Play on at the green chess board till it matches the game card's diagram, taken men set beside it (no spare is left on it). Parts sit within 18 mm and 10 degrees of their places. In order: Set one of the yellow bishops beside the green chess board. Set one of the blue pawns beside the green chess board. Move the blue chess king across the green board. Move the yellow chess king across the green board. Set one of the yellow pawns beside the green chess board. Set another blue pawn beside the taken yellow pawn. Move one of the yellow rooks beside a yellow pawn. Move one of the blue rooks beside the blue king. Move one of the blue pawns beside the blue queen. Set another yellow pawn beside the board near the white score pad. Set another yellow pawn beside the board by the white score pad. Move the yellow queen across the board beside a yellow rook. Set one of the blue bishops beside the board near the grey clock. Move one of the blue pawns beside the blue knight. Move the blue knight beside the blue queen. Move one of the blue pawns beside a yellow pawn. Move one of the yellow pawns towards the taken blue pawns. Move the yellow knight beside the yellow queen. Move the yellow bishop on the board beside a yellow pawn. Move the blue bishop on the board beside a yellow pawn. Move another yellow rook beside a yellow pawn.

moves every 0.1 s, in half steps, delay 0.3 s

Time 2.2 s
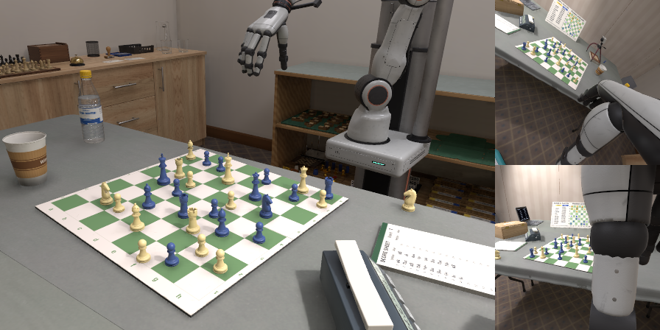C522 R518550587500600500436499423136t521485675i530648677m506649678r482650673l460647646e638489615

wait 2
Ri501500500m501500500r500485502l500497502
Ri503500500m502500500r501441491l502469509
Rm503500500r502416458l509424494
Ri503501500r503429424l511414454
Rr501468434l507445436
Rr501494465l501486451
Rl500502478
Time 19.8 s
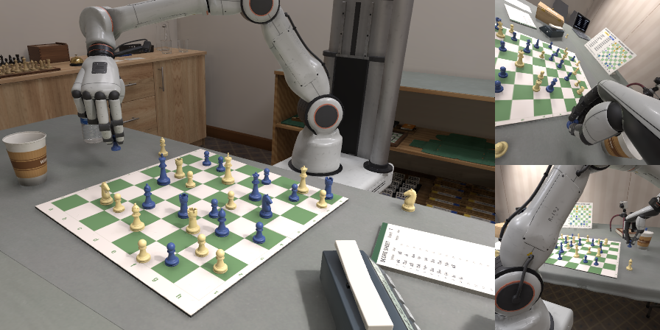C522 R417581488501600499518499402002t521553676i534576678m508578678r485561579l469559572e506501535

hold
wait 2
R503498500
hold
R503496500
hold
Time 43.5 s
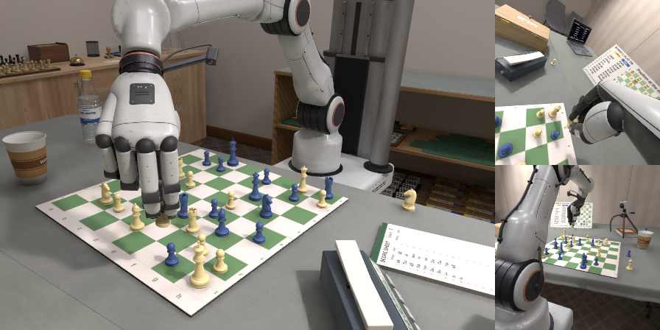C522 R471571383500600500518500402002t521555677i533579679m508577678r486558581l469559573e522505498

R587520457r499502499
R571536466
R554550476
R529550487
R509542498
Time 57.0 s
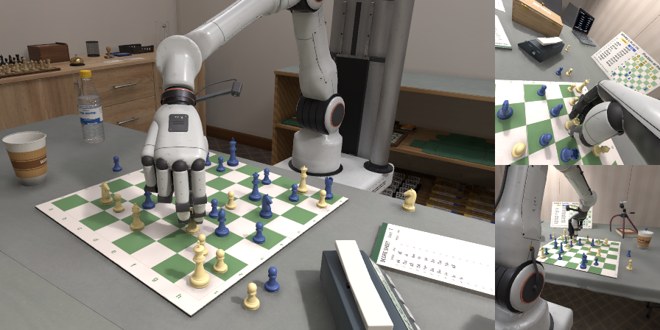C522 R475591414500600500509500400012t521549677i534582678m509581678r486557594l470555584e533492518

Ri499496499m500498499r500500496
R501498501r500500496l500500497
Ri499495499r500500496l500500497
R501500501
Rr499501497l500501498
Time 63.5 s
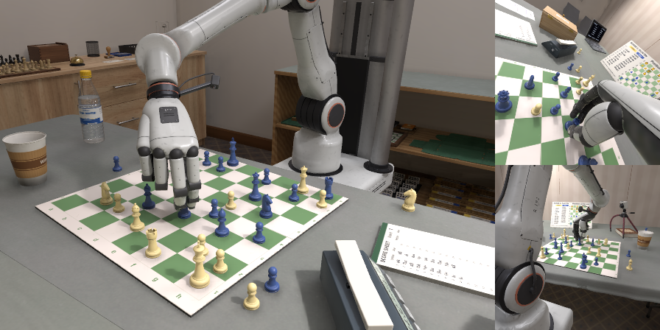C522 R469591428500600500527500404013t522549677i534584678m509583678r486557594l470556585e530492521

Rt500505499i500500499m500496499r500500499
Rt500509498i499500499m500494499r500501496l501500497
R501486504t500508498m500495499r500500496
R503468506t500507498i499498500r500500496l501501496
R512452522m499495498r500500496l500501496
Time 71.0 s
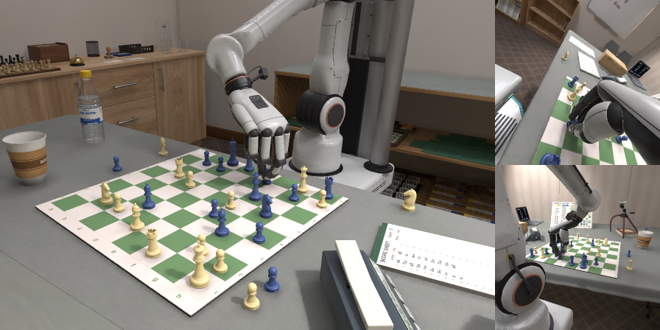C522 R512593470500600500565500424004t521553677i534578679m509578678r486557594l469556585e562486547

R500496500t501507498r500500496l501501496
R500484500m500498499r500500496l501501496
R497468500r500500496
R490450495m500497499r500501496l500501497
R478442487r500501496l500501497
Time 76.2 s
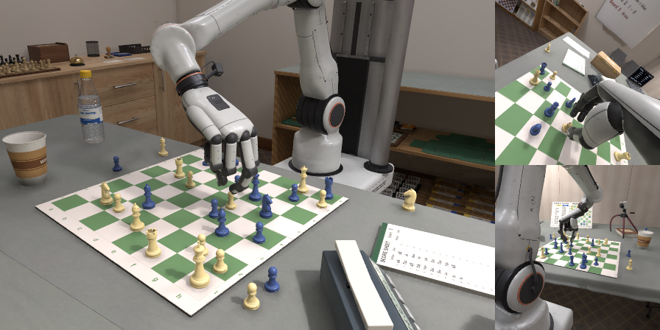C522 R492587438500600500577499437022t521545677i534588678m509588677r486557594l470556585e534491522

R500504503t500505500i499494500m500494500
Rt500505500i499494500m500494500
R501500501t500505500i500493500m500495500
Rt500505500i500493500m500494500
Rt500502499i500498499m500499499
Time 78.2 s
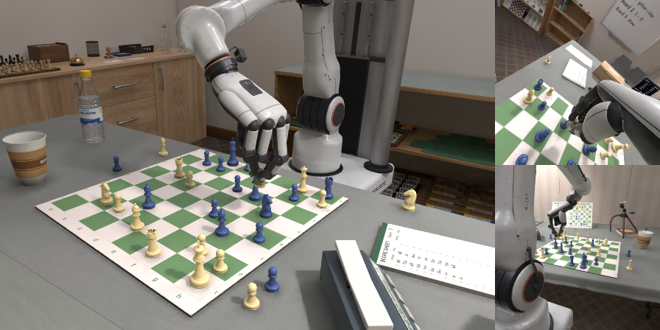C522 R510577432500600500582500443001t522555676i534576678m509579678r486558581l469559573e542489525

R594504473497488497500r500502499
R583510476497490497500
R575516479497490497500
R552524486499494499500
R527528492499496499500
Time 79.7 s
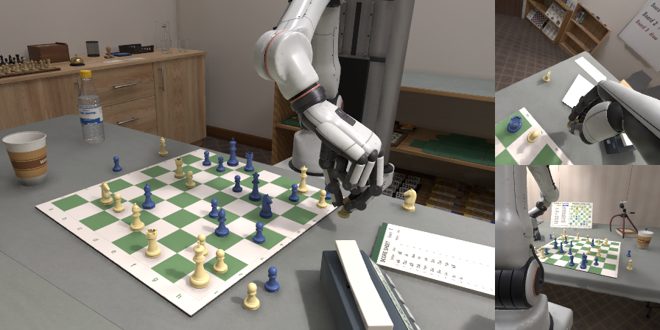C522 R548587420500600500591500459001t522555676i534576678m509579678r486561579l469560572e547489520

Rt500502500i500499500m500499500
Rt500499500i500501500m500501500
Ri500502500m500501500
Rt500498500i500502500m500502500
Rt500498500i500503500m500503500
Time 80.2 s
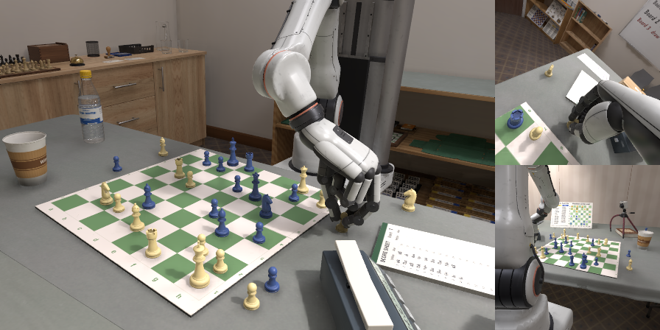C522 R548594420500600500591500459002t522554677i534577678m509579678r486561579l469560572e547490518

Rt500494500i500509500m500506500r500499502l500499502
Rt500492500i500510500m500509500l500500504
Rt500494500i500507500m500505500r500497508l500498505
Rr500498506l501497508
R500486503t500499500
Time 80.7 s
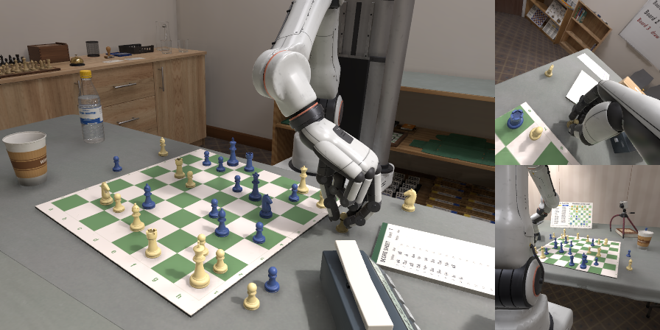C522 R548594420500600500591500459010t521551677i534581678m509583678r486561580l469559573e547490518

R498464507r500500503l501500504
R493452525500494500500r500500503l501500503
R483452553500488500500
R478466571500484500500r500500503
R474484579501482499500r500500503l500499501
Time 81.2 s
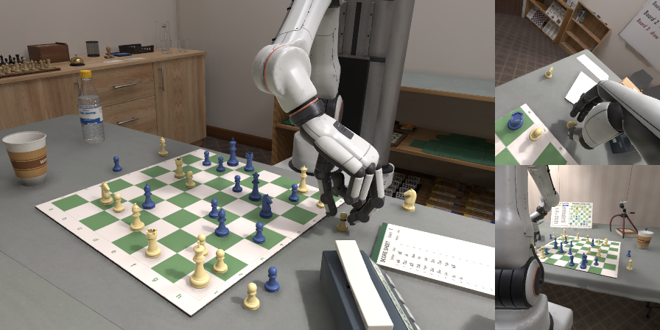C522 R548591420500600500591500459022t521545677i534588678m509588678r486558588l469556582e547489520

R479496570503484500500
R484500554503488500500r500499502
R490502533504492499500
hold
hold
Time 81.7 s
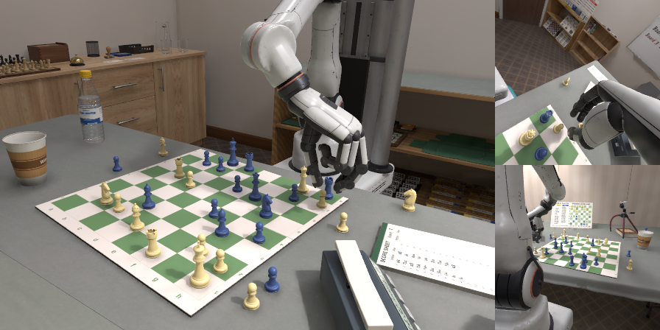C522 R543584437500600498596500472022t521545677i534588678m509588678r486558593l469555585e550487532

hold
R500502503
R500512503
R500524503
R499532501
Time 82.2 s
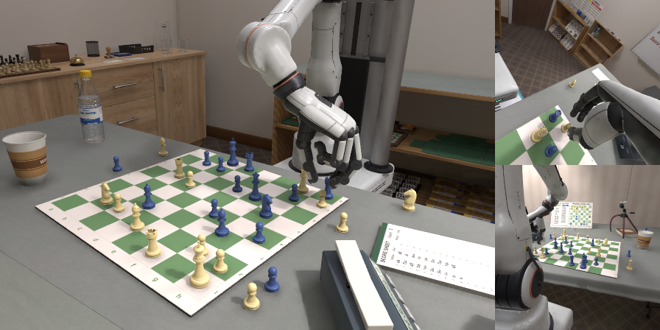C522 R542584441500600500597500475022t521545677i534588678m509588678r486557594l469555585e550487532

R500534500t500503500i500496500m500497500
R501526501t500505500i500494500m500495500
R500514503t500505500i500493500m500495500
R499506501t500505500i500493500m500495500
Rt500505500i500493499m500495500
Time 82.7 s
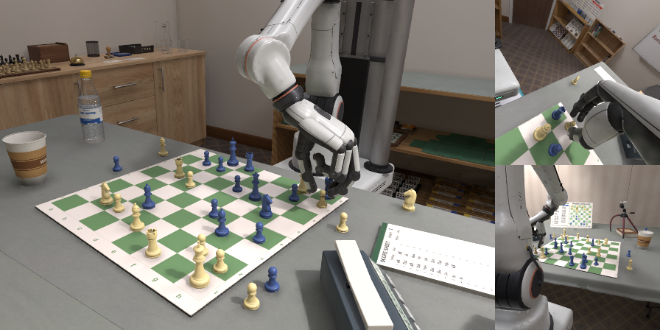C522 R542591441500600500597500476021t521545677i534588678m509588678r486557594l469555585e549487530

Rt500505500i500493499m500495500
Rt500505500i499495500m500495500
Rt500502500i499499500m500499500
Rt500506498i499499499m500498499r500500498l501500499
Rt501509497i499497498m500497498r500500496l501501496
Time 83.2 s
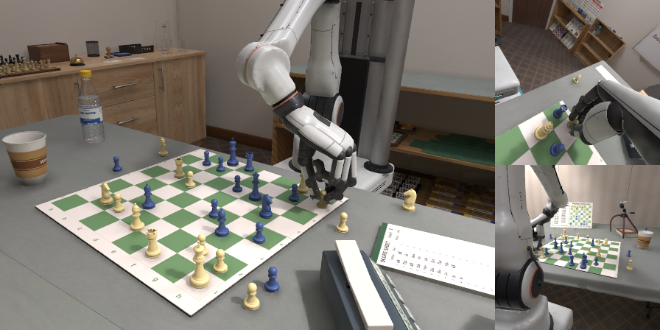C522 R542593441500600500597500475004t521553677i534577678m509580678r486557594l469555585e549487529

Rt501508497r500500496
R500496503t500508498i499494499m500495498r500500496l501501496
R500484503r500500496l501501496
R501468501i499495498r500500496
R513448499i499496498r499501496l500501497
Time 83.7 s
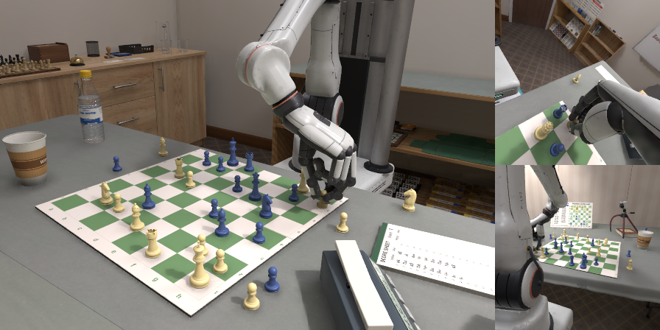C522 R542593441500600500597500475002t522555677i534577678m509579678r486557590l470556581e549487529

R528438499500496500500r499501496l500501497
R553452496500492500500
R573472494500492500500t501508497r500501496l500501497
R578494494500492500500
R568508495500492500500
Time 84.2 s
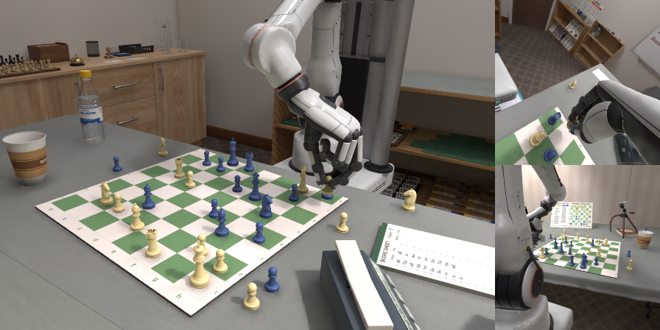C522 R545583441500600500597500477001t521554677i534575678m509578678r486557584l470558576e551486533

R547518498r500502499l500501498
R524522500
R508514500497498497500
R501504501r499502499
R499500501
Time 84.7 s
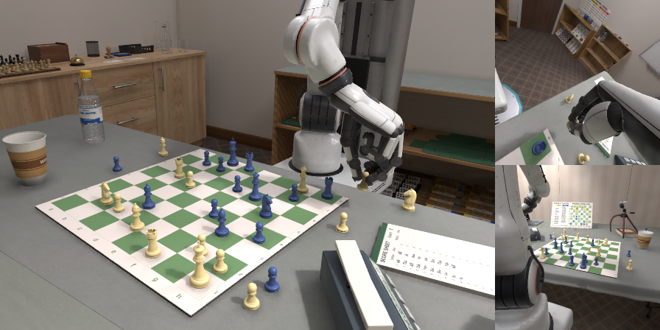C522 R563582439499600501599501483001t522554676i534575678m509578678r486559580l469559573e553486535

hold
hold
hold
R499516501
R499534501
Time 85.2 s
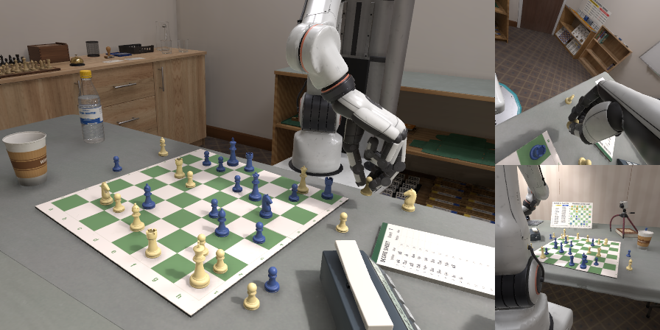C522 R564584439500600499599500484001t522554676i534575678m509578678r486561579l469560572e553486535

R500544500
R500540500
R499528501
R499516501t500506498i499498499m500496498
Rt500502500i500499500m500499500
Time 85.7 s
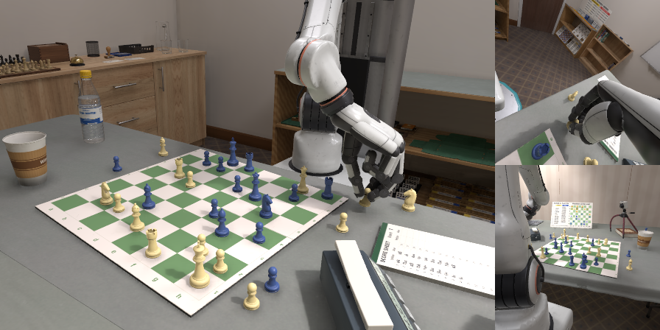C522 R564591439500600500599500484001t522554676i534575678m509578678r486561579l469560572e553487532

R500500503500500500500t500499500i500501500m500501500
Rt500499500i500502500m500502500
Rt500499500i500502500m500503500
R499498501t500498500i500503500m500503500
R499498501t500495499i500508500m500506500r500499502l500499502
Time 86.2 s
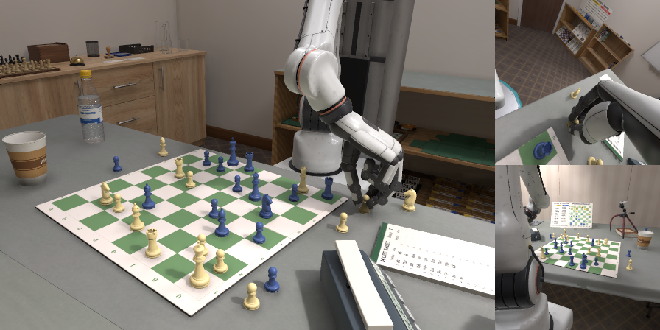C522 R564594439500600500599500484003t521553677i534576678m509579678r486561579l469560572e552487530

Rt500491500i500511500m500508500
Rt500494500m500506500r500497508l501497507
Ri500504500r500498505l502496506
R499486501r500496506l501498507
R499468501r500499507l501499505
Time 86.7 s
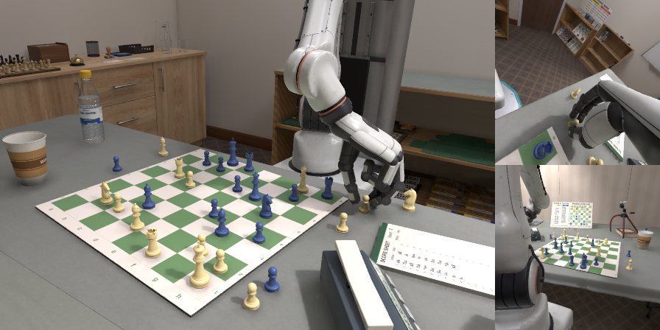C522 R564594439500600500599500484019t521546677i534586678m509587678r486560581l468559574e552487530

R490446509l500501504
R475434517i500501500r500501505l501500503
R457436527t500497500i500503500m500503500
R440456538
R427474547t500498500
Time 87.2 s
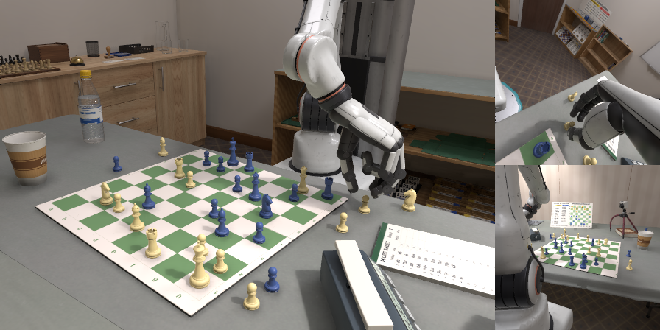C522 R562586440500600499599500484023t521544677i534588678m509588678r486557592l469556583e553486533

R422488551
R427498547
R430500544
R440502538504500502500
R457502527
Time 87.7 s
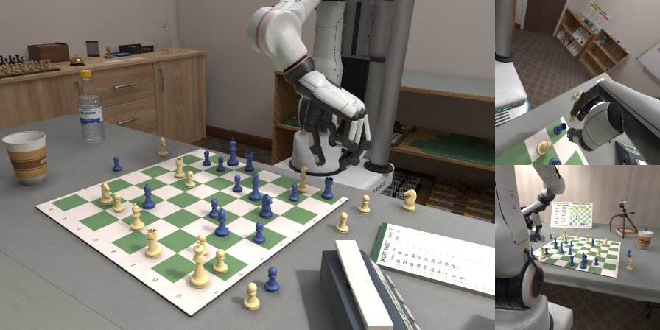C522 R545577451501600498599499484028t521542677i534591678m509591678r486557594l470555584e555486541

R473502518
hold
hold
hold
hold
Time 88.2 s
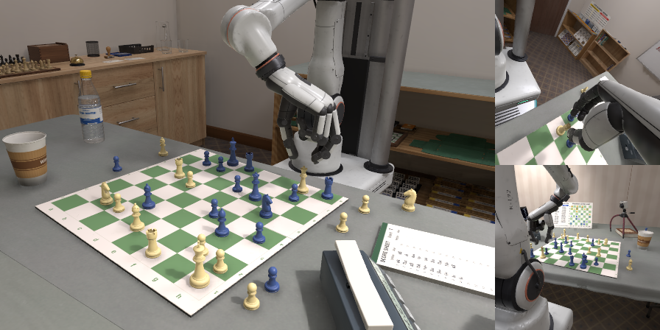C522 R533577459501600499599499484028t521542677i534591678m509591678r486557594l470555584e555486542

R499514501
R499528501
R499538501
R499538501t500503500i500497500m500497500
R500530503t500506500i500495500m500495500
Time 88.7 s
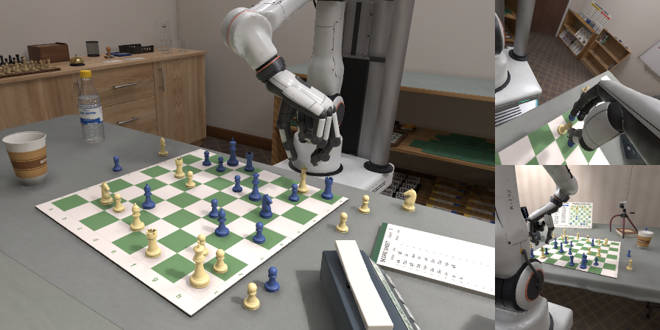C522 R533580459500600500599500484028t521542677i534591678m509591678r486557594l470555584e555486541

R501518501m500495500
Rt500505500i500495500m500494500
R499502501t500504500i500495500m500494500
Rt500504500i500495500m500494500
Rt500504500i500495500m500494500
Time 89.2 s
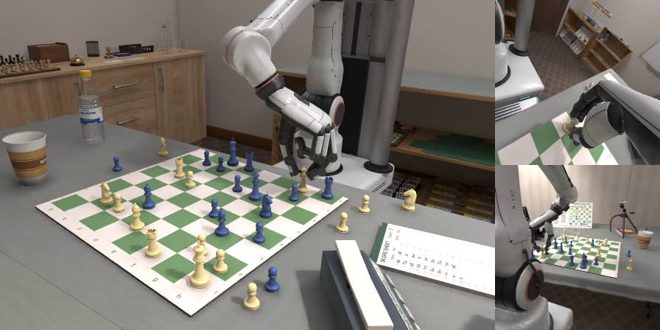C522 R533588459500600500599500484018t521547677i534586678m509586678r486557594l470555584e553486539

Rt500505500i500495500m500494500
Rt500505500i499495500m500494500
Rt499500500i499494500
Rt500503499i499498500m500498499
Rt500507497i499497498m499497497r500500497l500500498
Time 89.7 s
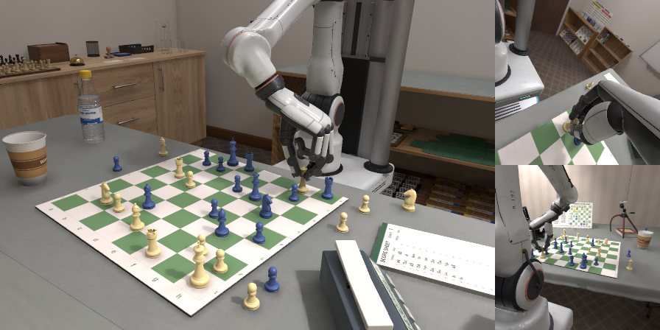C522 R533588459500600500599500484004t522553677i534579678m509577679r486557594l470555584e553486539

Rt501510497m499497498r500500496l501500496
R500496500t500507498i499497498r500500496
R501482501i499496499m500499500r500500496l501501496
R497464500r500500496l501501496
R486446491500504500500r500501496
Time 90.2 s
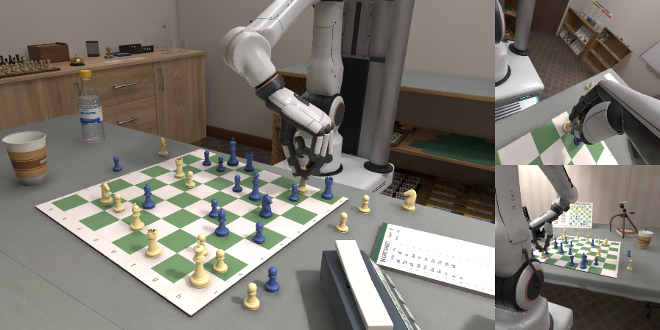C522 R533588459500600500599500484000t521555676i534578678m508574677r486557591l470556582e553486539

R473438479500510500500t501505499r500501497l500501497
R453454459500518500500m500498500r500501497
R434476444501524499500t501506498i499495498r499501497l500501498
R424494436501526499500t501507498m500498499r499501497l500501498
R424500436500528500500i499494498r500501497l500501498
